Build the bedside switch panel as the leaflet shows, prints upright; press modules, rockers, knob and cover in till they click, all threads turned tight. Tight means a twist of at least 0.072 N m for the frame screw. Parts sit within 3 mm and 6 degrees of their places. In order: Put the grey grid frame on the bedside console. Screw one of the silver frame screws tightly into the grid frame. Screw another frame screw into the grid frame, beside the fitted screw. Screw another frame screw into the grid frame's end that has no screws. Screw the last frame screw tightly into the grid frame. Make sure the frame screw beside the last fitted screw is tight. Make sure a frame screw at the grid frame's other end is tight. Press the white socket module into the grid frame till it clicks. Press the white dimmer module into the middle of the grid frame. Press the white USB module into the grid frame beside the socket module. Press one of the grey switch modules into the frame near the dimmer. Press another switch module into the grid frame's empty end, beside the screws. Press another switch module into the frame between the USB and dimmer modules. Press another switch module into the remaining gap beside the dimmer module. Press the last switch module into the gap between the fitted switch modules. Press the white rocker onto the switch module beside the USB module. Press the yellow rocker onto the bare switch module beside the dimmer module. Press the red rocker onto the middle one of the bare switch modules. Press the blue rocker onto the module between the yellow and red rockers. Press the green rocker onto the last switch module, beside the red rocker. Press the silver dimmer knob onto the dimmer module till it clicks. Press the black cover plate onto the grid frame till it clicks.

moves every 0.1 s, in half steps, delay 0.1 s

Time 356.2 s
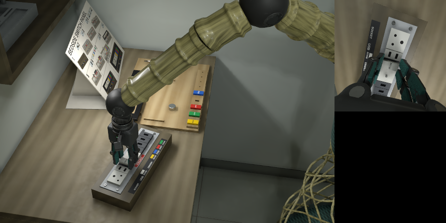C541 R463752482500600500409500541041e554614479

R500504500
hold
hold
hold
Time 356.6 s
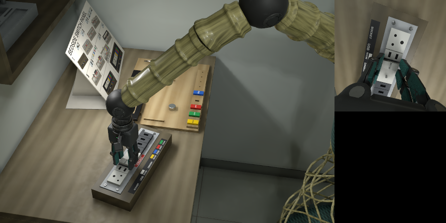C541 R463752482500600500409500541041e554614479

hold
R500502500
R500506500
R500512500
R500518500
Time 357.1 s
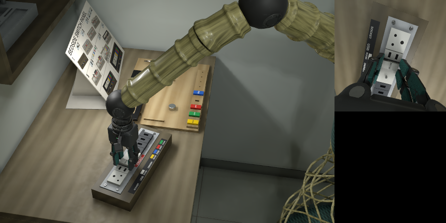C541 R463752482500600500409500541041e553615479

R501520498
hold
R501514498
R501508498
R501502498
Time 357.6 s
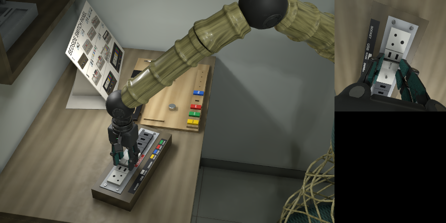C541 R463753482500600500409500541041e553615479

R501496498
hold
hold
R501496498499500502512
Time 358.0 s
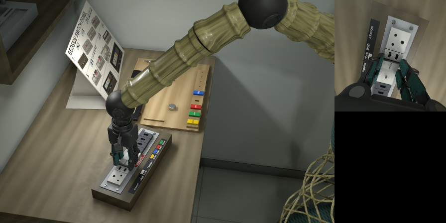C541 R463753482501600500409500541041e553615479

hold
R500496500
hold
R500494500
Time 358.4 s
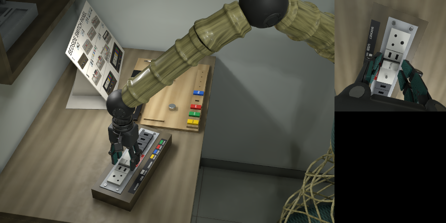C541 R463752482500600500409500541054e554614479

R501482498
R508480506
R518488516500498500500
R532500533501496498500
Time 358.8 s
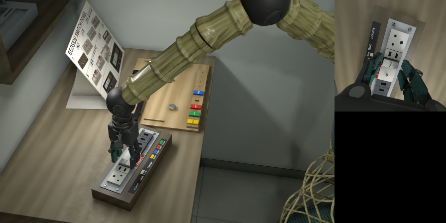C541 R464749483500600499409500541053e555612480

R548502548501494498500
R561498561500494500500
R574498571500492500500
R579500578500490500500
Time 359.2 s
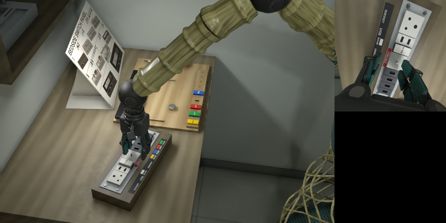C541 R474749493500600500407500538053e558605485

R579500580500490500500
R579498580501492498500
R581498579501492498500
R582500580501490498500
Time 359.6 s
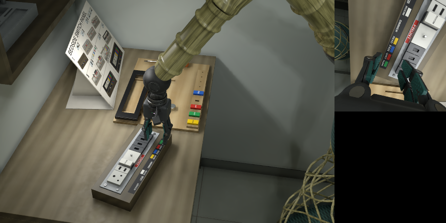C541 R493749512500600500405500530053e563592501

R581500582501490498500
R579500580501492498500
R576500575501492498500
R568502566501492498500
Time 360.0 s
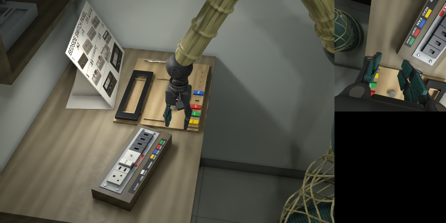C541 R509749527500600499403500524053e565585513

R553506552501494498500
R537514537501496498500
R521520522
R511522511
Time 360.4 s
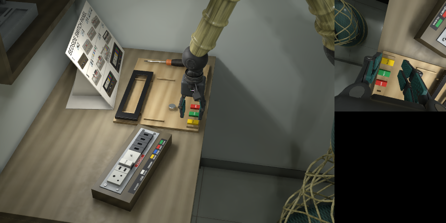C541 R522751540500600499402500519053e566582526

R502516504
R500508500
hold
hold
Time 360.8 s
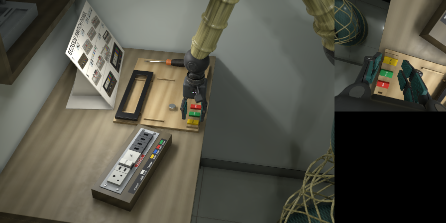C541 R523754541500600500402500519054e564584527

hold
R498512499
R498526499
R500530500
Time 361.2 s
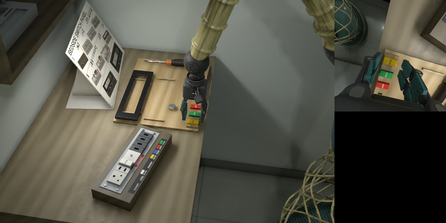C541 R523756541500600500402500519053e563585527

R500522500502500501500
R500514500
R501510498
R500506500
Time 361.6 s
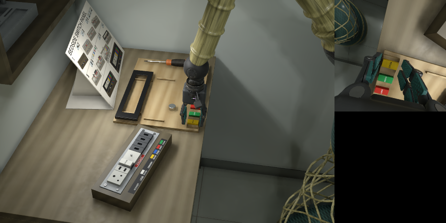C541 R523761541500600501402500519053e558589528

R500504500
hold
hold
hold
hold
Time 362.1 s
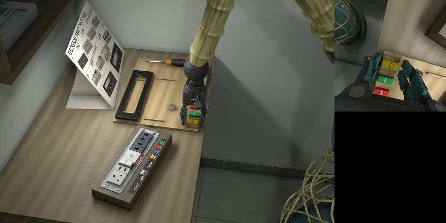C541 R522762541500600501402500519054e558589528

R501500498500500500460
R501498498500500500460
R500498500500500500460
R500500500500500500460
R500500500500500500490
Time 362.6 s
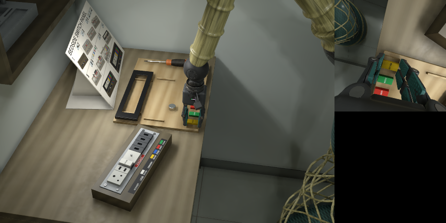C541 R522762541500600501402500519041e558589528

R500500500500500500490
R500494500500500500490
R501486498
R501472498
R502458501
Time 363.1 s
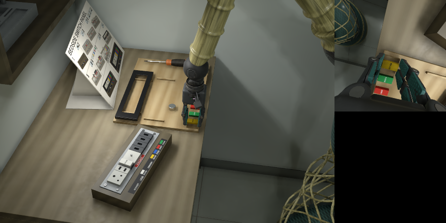C541 R523760541500600500402500519041e560587527

R495448496e541468484
R484440485e544468471
R467448471501504498500e533480455
R449464458501508498500e515498446
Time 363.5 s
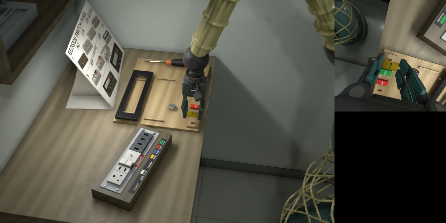C541 R521750539500600500402500519041e567581524

R435484446500508500500e496516441
R423494439500510500500
R418500436499510502500
R418500433499510502500
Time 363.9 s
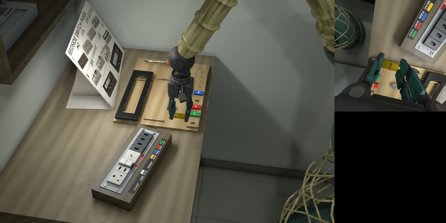C541 R505745527501600501404501527041e566586507

R418500433499512502500
R419500431499512502500
R421500432499510502500
R423500437499510502500
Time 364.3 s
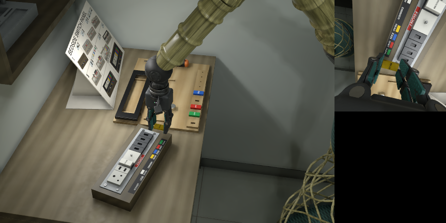C541 R487745512501600501406501535041e562596494

R432500447499508502500
R447498458499506502500
R465498470499506502500
R480500484
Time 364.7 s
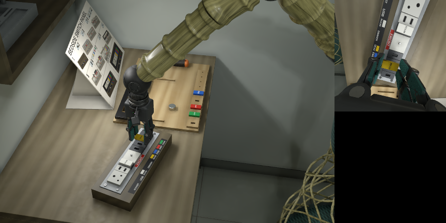C541 R473745501501600500409500540041e558603487

R491506493
R497516498
R500520500
R500516500
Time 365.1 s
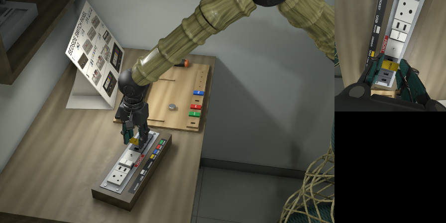C541 R471746500500600500409500541041e557605487

R500508500
hold
hold
R501508498
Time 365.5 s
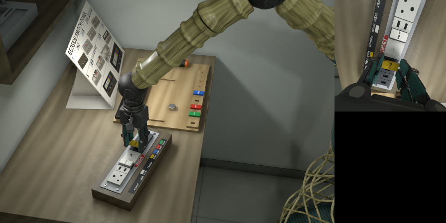C541 R471749500500600500409500541041e556606487

R501514498
R501514498501500498500
R501508498
R501506498
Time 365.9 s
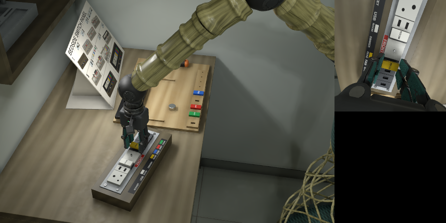C541 R471751500501600501409500541041e555607487

R500504500
R500504500
hold
hold
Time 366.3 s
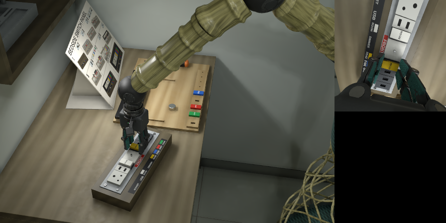C541 R471752499501600501409501541041e554608486

hold
R500504500
R500508500
R500512500
R500518500
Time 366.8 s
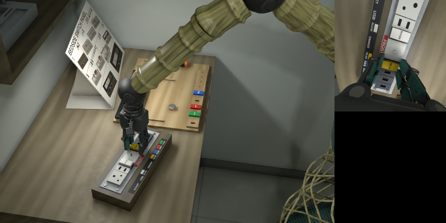C541 R471753499501600501409500541041e554608486

R500522500
R500522500
R500516500
R500510500
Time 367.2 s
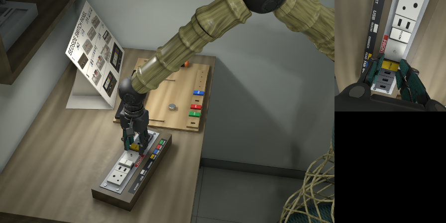C541 R471753499500600501409500541041e553609486

R502504501
R502498501
hold
hold
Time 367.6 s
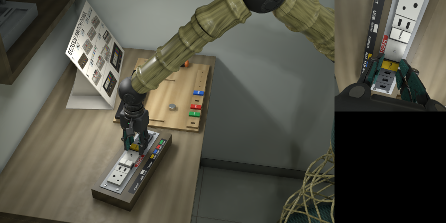C541 R471753499500600501409500541041e554608486

R500498500500502500512
hold
R500498500501500498500
hold
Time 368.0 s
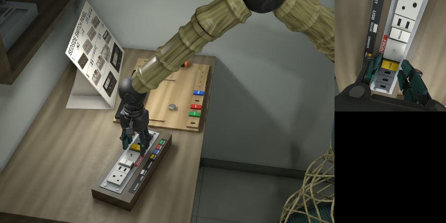C541 R471752500500600501409500542053e554608486

R501494498
R503482500
R508478506
R516488518500498500500
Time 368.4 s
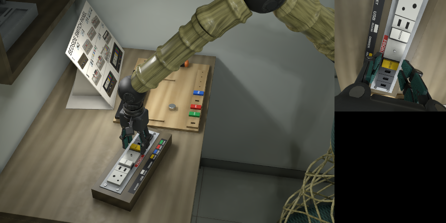C541 R471750500501600501409500542054e556606486

R528496535500496500500
R545500553500494500500
R561500568499492502500
R571498579500492500500
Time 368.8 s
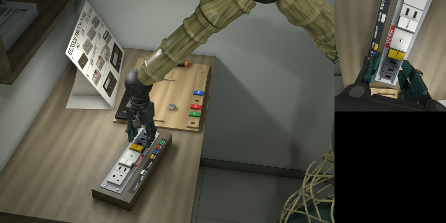C541 R477749507501600501408500539053e557602491

R576498585500492500500
R574500587500490500500
R574500587501490498500
R574500587501490498500e512466581
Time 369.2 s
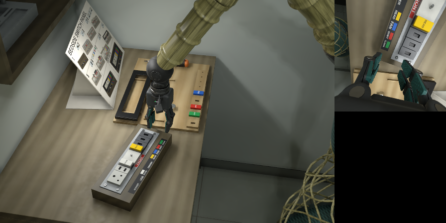C541 R494749525499600500405499533053e560592506

R576500585500492500500e513466587
R577500586500492500500e517470582
R574500587501490498500e517474579
R569500580501490498500
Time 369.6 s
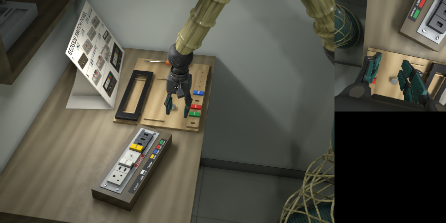C541 R512749546499600500403499525053e564583529

R563502572501494498500
R551506558501496498500
R535512540501496498500
R520520523
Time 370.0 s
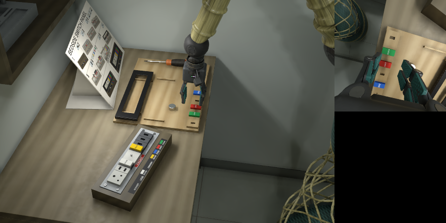C541 R524750559500600500402500520053e567581541

R510520510501498498500
R503514505
R500508500
hold
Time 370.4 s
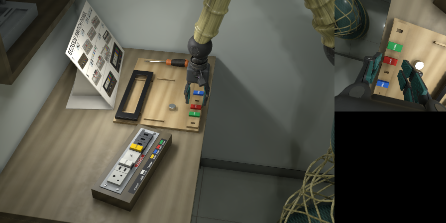C541 R527754563500600500402500519053e565583545

hold
hold
R501512498
R500526500
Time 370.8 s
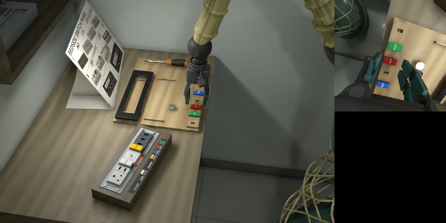C541 R527755563500600500402500519053e563584545

R500530500
R500524500
R501514498
R501508498
